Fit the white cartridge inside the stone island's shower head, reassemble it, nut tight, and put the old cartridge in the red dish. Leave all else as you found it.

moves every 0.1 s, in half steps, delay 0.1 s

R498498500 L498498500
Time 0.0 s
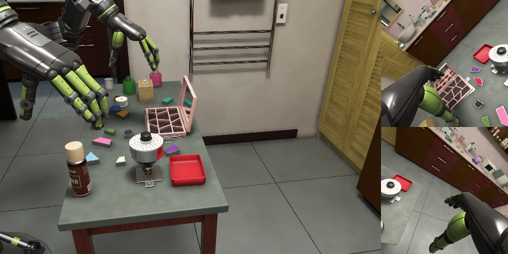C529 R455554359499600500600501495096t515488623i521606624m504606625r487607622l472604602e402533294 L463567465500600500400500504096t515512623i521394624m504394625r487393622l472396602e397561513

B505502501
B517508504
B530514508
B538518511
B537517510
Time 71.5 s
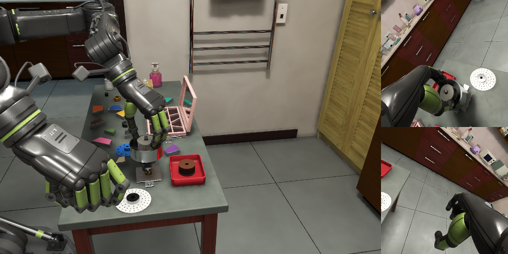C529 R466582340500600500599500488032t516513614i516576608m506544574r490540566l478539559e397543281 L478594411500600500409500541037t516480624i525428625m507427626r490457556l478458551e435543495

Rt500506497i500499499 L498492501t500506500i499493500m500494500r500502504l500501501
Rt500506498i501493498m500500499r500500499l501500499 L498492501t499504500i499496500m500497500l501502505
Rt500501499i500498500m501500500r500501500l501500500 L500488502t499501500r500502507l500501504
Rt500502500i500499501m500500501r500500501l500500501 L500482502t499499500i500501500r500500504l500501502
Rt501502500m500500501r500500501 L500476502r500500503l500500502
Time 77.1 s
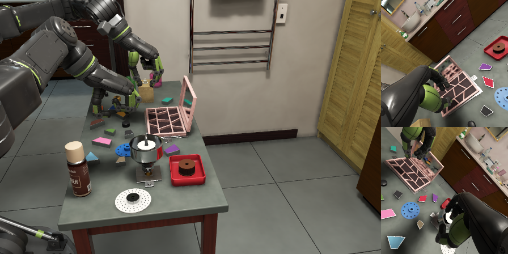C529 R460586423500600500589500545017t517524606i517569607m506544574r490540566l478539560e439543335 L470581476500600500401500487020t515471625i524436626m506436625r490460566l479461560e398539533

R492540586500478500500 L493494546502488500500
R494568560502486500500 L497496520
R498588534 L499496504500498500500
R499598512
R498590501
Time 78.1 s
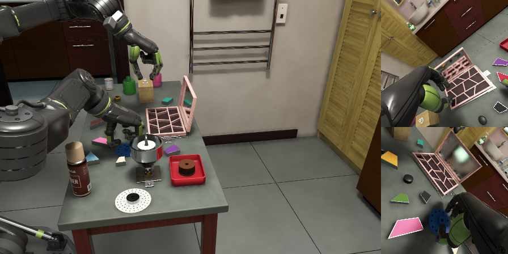C529 R459616438500600500584500554017t517524606i517569607m506544574r490540566l478539560e439560348 L469580482500600500402500482020t515471625i524436626m506436625r490460566l479461560e394539535

hold
hold
hold
R499498496 L497498495
L497498493
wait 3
R499512498
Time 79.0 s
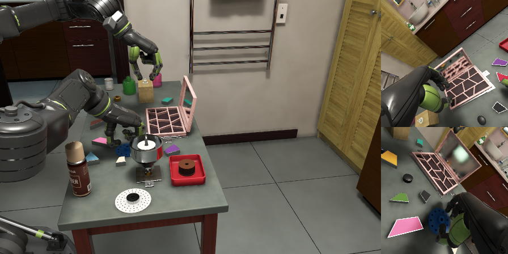C529 R459616438500600500584500554017t517524606i517569607m506544574r490540566l478539560e439560347 L469580481500600500402500482020t515471625i524436626m506436625r490460566l479461560e395539534

R499526496
R499526496
R500518498500500498500t500505500i500495500
R499510498
R498504500i500495500
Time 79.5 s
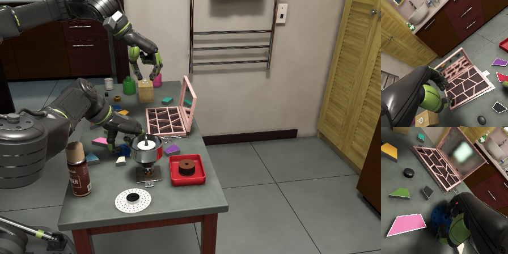C529 R459622437500600500584500554012t517528606i517566607m506544574r490540566l478539560e439563347 L469580481500600500402500482020t515471625i524436626m506436625r490460566l479461560e395539534

Ri500496500
R499502498i500496501
Rt500502500i500496500
R497504497t500503500i500496500
Rt501500500i500499500
Rt501502499i501497499m500500499r500500498l500500499
R496500499t501504498i501495498m500500497r500500497l501500497
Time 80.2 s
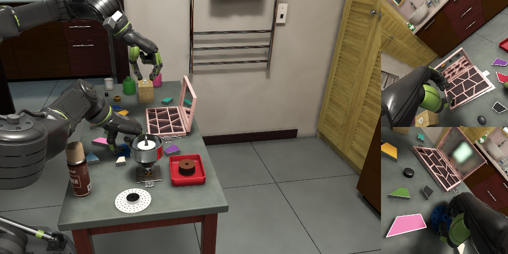C529 R459622438501600500584499554008t517530606i518562607m507544574r490540566l478539560e439563347 L469580481500600500402500482020t515471625i524436626m506436625r490460566l479461560e395539534

R496484499r500500497
R496464499t500504499i500494499m500500497r500500497l501501497
R499436498t500502500i501496499m500500497r500500497
R499418498t499501500i500498499m500500497r500500497l500500498
R499408498m500500497r500501498l500500498e506456499
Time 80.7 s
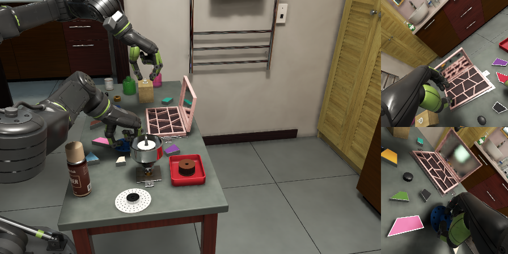C529 R459615437500600500584500554006t518531606i518561608m507544570r490540562l479540556e439559347 L469580481500600500402500482020t515471625i524436626m506436625r490460566l479461560e395539534

R499408496
R505412487t500501499
R514418475500504500500
R527438457500516500500
R536458441500528500500
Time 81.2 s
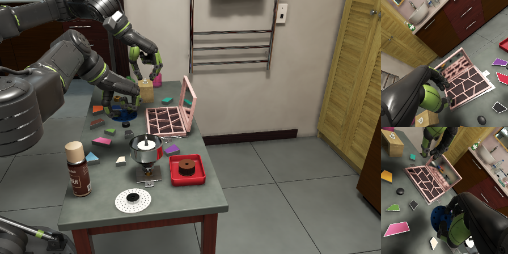C529 R460592435500600500585500553006t518531606i518562608m507544567r491541560l479540554e440546344 L469580481500600500402500482020t515471625i524436626m506436625r490460566l479461560e395539534

R546478425500536500500
R554490416500538500500
R552502420500536500500m500500501l500500501
R543510430500530500500
R527522455500518500500
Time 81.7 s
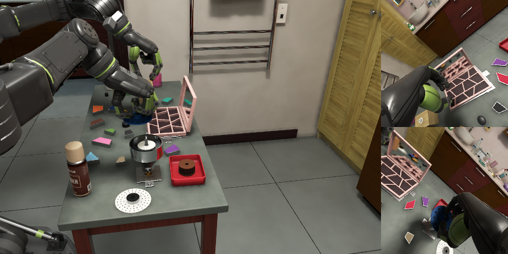C529 R474587414500600500598500522006t518531606i518562608m507544567r491541560l479540554e438543331 L469580481500600500402500482020t515471625i524436626m506436625r490460566l479461560e395539534

R511530480
R501520494
hold
R498498500
hold
hold
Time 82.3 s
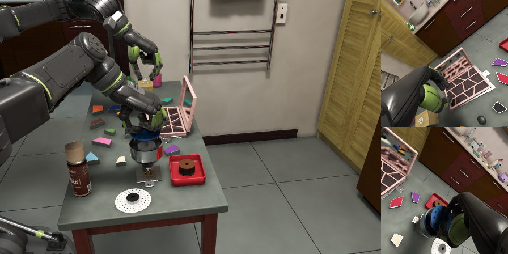C529 R477592410500600500599500517006t518531606i518562608m507544568r490541560l479540555e438545329 L469580481500600500402500482020t515471625i524436626m506436625r490460566l479461560e395539535

R500502500
R500506500500502500500
R498508500
R498508500
R499508498
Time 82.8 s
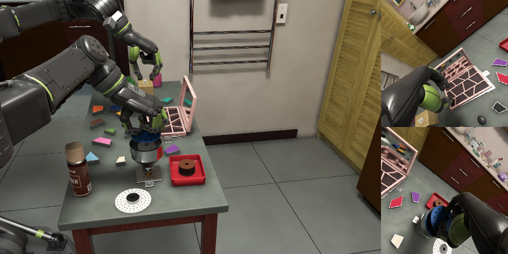C529 R477594410500600500599500516006t518531606i518562608m507544568r490541560l479540555e438546330 L469580481500600500402500482020t515471625i524436626m506436625r490460566l479461560e395539535

R499508498
R499508498
R498508500
R498508500
R499508498
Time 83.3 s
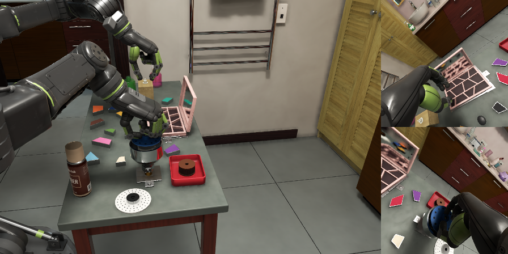C529 R477596410500600500599500516006t518531606i518562608m507544568r490541560l479540555e438548330 L469580481500600500402500482020t515471625i524436626m506436625r490460566l479461560e395539534

R499508498
R499508498
R498508500
R498510500
R498510500
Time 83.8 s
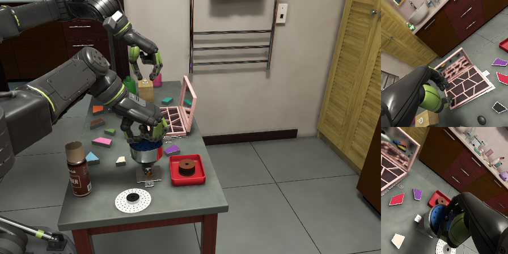C529 R477600410500600500599500516006t518531606i518562608m507544568r490541560l479540555e438549330 L469580481500600500402500482020t515471625i524436626m506436625r490460566l479461560e395539534

R500508498
hold
R499504498t499501499i501496499
Rt499502499m500500499r499501499l500500499
Rm500501498l500501498
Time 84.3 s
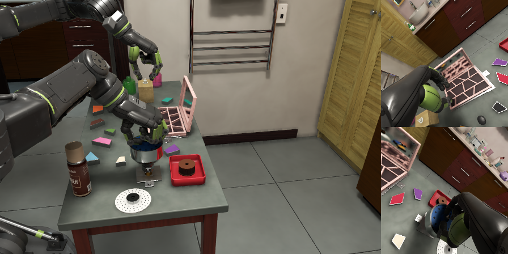C529 R477600410500600500599500516006t517531606i518561607m507544568r490541560l479540555e437550330 L469580481500600500402500482020t515471625i524436626m506436625r490460566l479461560e395539534

Rm500500498
R499500498t500501500i500499500m500500501r501500500l500500501
R499496498t500499500i499501500r501499501
Rt500496500i499503500
R498492500t500494500i500505500
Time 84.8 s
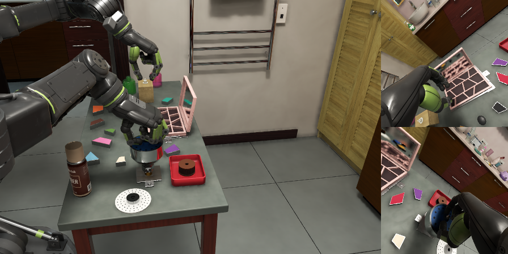C529 R477600410500600500599500516009t517530606i518563608m507544568r491541560l478540555e438550330 L469580481500600500402500482020t515471625i524436626m506436625r490460566l479461560e395539534

R498478500t499492501i499508500m500499503r500500502l500500502
R499462498t499496500i499506500m500499505r499500503
R494444488500498500500t500499500i499502500m500500505r499500503
R492436473t500497500i499504500l500500502
R485452443500494500500r500500502e480486444
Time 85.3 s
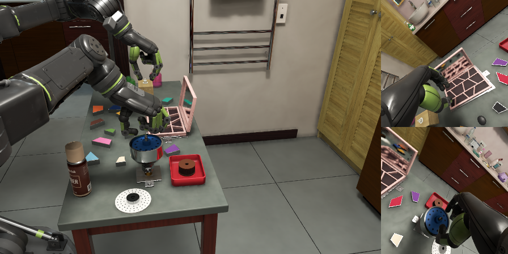C529 R477589408500600500599500517019t517523607i517571608m507543573r490541563l478540557e437544327 L469580481500600500402500482020t515471625i524436626m506436625r490460566l479461560e395539535

R479480415500490500500t500497500m500500501r500500502
R475516406500490500500i500501500r500500502
R478542417500490500500l501499501
R484570445
R492588471
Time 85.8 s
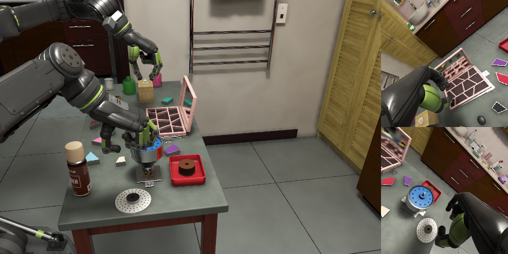C529 R472595387500600500597500525024t517520607i516574608m507543574r490541566l478540559e426549307 L469580481500600500402500482020t515471625i524436626m506436625r490460566l479461560e395539535

R496594489
R499584498
R498564500
R498542500
R500518500l500500501
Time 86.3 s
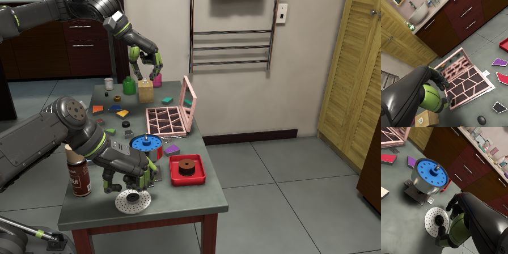C529 R471616386500600500597500525024t517520607i516574608m507543574r490541566l478539559e425559306 L469580481500600500402500482020t515471625i524436626m506436625r490460566l479461560e395539535

hold
R499498498
hold
R498500500
R498512500
R499524498
R499524498
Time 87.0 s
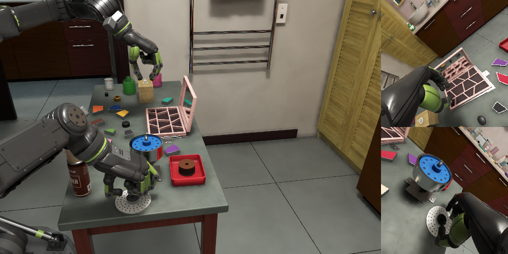C529 R471618386500600500597500524024t517520607i516574608m507543574r490541566l478540560e425560306 L469580481500600500402500482020t515471625i524436626m506436625r490460566l479461560e395539535

R499518498t500506500i500495500
R499510498
Ri501495500
R496504499i501495500
Ri501495500
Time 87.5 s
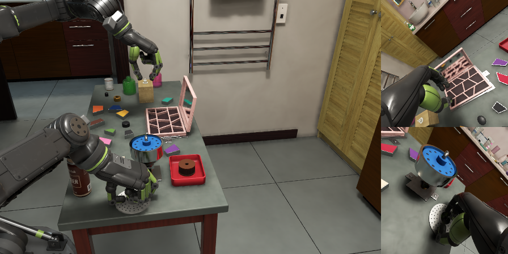C529 R471622386500600500597500525016t517525606i517568607m507543574r490541566l478539560e424562307 L469580481500600500402500482020t515471625i524436626m506436625r490460566l479461560e395539535

R499504498t501502500i500501500
Rt501499500i500499500
R499504498t500502499i500497499m500500499r500500499l501500498
Rt500504499i500494499m500500497r500500497
R497500497l501500497 L497498497t500505500i500494500m500494501
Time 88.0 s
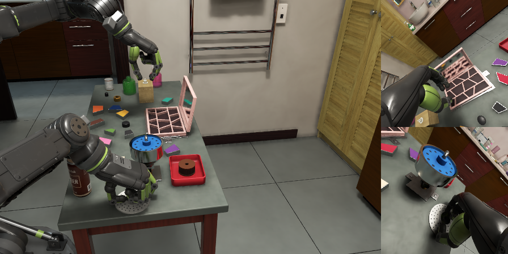C529 R471622386500600500597500525014t517526606i518566607m507543573r490541565l479540559e424562307 L469580481500600500402500482020t515471625i524436626m506436625r490460566l479461560e395539535

R497486497t500505499i501494499m500500497r500500497 L483502492t500507500i500493500m500493501
R499466498m500500497r500500497l501500498 L466508486
R498436500m500500497l500500498 L443522479500502500500
R498416500m500500497r500500497l500500498 L431538471500504500500
R498410500m500500497l500500498 L437562473
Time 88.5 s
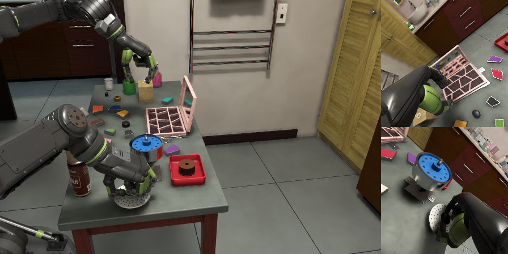C529 R471615386500600500597500525013t517527606i518566608m507544569r490540561l479540555e424559306 L463583479500600500402500482033t515477624i524429626m506429626r490460566l479461560e392541536

R500410502t500504498m500500497r500501497l500501498 L451582480
R502412511 L472590487
R506418526i501494497m500501498r500501498l500501498 L489586495e507516497
R514438555500504500500 L497568497e509512496
R520460581500510500500 L500542500
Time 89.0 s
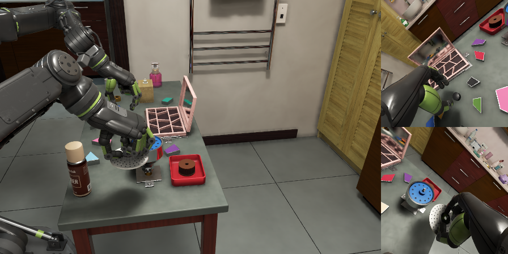C529 R472590390500600500597500524013t517527606i518566608m507544564r490541557l478541552e430546311 L452606474500600500401500483033t515478624i524429626m506429626r490460566l479461560e390547536

R522484591500512500500m500501499r500501499l500501499 L498522500
R520504583500510500500
R510522552500506500500 L499498498500502500500
R503528521
R501518504
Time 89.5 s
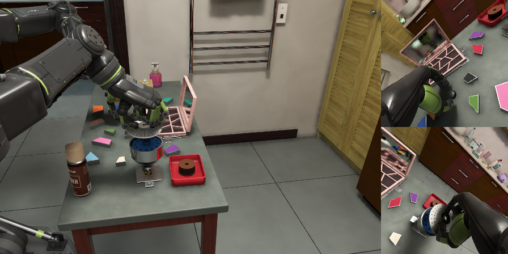C529 R477590409499600499599501516014t517527606i518566608m507545563r490542556l478542551e438546330 L452611475500600500401500484033t515478624i524429626m506429626r490460566l479461560e391548536

R498506500
hold
hold
hold
R499502498
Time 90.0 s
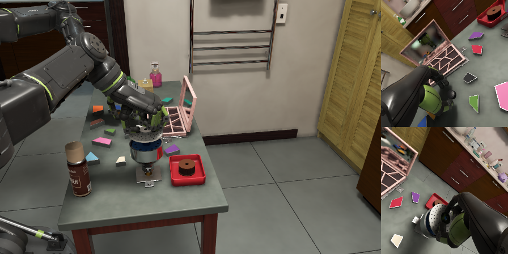C529 R477592410500600500599500517014t517527606i518566608m507545563r490542556l478542551e438546330 L452611474500600500401500484033t515478624i524429626m506429626r490460566l479461560e391548536

R497508497
R496510499
R498508500
R498508500
R499508498
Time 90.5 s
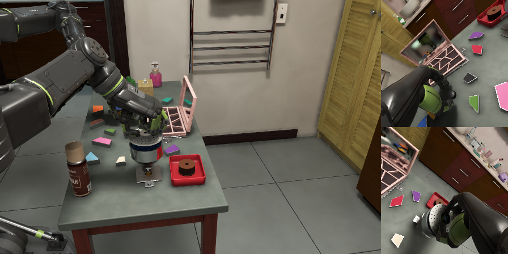C529 R477595410500600500599500517014t517527606i517566608m507545563r490542556l478542551e438548330 L452611474500600500401500484033t515478624i524429626m506429626r490460566l479461560e391548536

R499508498
R499508498
R498510500
R498510500
R499510498
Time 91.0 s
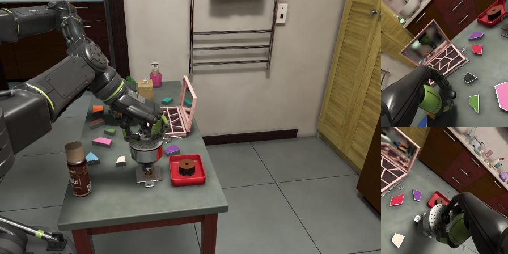C529 R477598410500600500599500517014t517527606i518566608m507545563r490542556l478542551e438549330 L452611474500600500401500484033t515478624i524429626m506429626r490460566l479461560e391548536

R499508498
hold
hold
R499500498t500502499i501495498 L498508500t500497500i500501500m500502500
R499496498t500501500i500498500 L498520500t500498500m500501500
